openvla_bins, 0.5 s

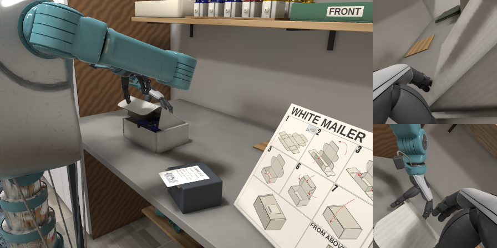R -183 -106 1134, 10 87 49, 56 -45 69, 72, tips 16 3 124, 21 90 126, 4 90 125. L -130 -30 1303, 1 99 11, -95 -3 30, 96, tips 16 13 123, 21 -106 124, 4 -106 125. Base. Camera 1269, 2 -94 -33

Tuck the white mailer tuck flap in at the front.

131 137 128 127 128 128 191 128 128 128 128 128 128 128 128 128 125 129 127 128 128 128 255 128 128 128 128 128 128 128 128 128 128 128 128
